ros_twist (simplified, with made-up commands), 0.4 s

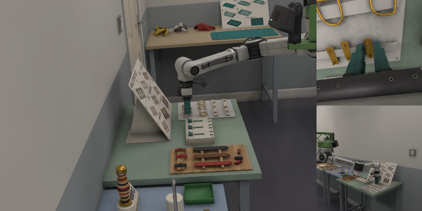R 917 -117 20, 0 0 -100, -25 97 0, 22. Base. Camera 489 1775 805, 27 -89 -36, -96 -26 -9

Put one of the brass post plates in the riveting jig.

twist: {linear: {x: -0.001, y: -0.001, z: -0.001}, angular: {x: 0.00, y: 0.00, z: 0.00}}
gripper: {position: 0.011}
cmd_vel: {linear: {x: 0.000, y: 0.000}, angular: {z: 0.000}}
